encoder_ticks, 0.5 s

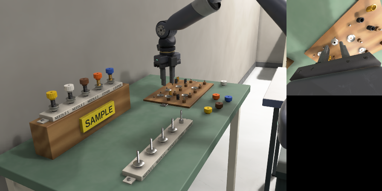R joints 9 58 59 0 63 15, 632 -94 48, 0 0 -100, -41 -91 0, 35. Torso joints 529. Base. Camera 123 930 410, 50 -80 -35, -86 -51 -5
2154,2708,2722,2047,2760,2217,35,529,0,0,2048

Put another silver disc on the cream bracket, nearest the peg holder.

2155,2741,2724,2047,2725,2215,35,529,0,0,2048
